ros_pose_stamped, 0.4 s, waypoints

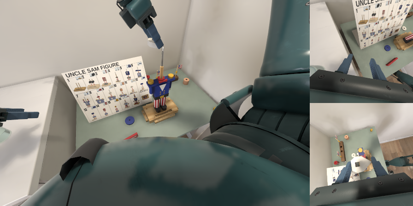R 426 -217 436, -5 -52 -85, -100 8 1, 57. L 466 253 282, 43 -36 -82, -65 -76 -1, 52. Base. Head -29 52. Camera 96 -36 574, 54 -30 -78, -48 -88 0
right_pose: {position: {x: 0.4261, y: -0.2168, z: 0.4359}, orientation: {x: 0.655, y: -0.705, z: 0.182, w: 0.201}}
right_gripper: {position: 0.0567}
left_pose: {position: {x: 0.4665, y: 0.2533, z: 0.2823}, orientation: {x: 0.896, y: -0.332, z: 0.278, w: 0.100}}
left_gripper: {position: 0.0519}
base: {forward: 0.0000, left: 0.0000, turn_left: 0.000}
head: {pan: -0.500, tilt: 0.901}

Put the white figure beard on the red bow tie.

right_pose: {position: {x: 0.4207, y: -0.2492, z: 0.4301}, orientation: {x: 0.657, y: -0.702, z: 0.188, w: 0.200}}
right_gripper: {position: 0.0469}
left_pose: {position: {x: 0.4663, y: 0.2532, z: 0.2826}, orientation: {x: 0.896, y: -0.332, z: 0.278, w: 0.100}}
base: {forward: 0.0000, left: -0.0001, turn_left: 0.000}
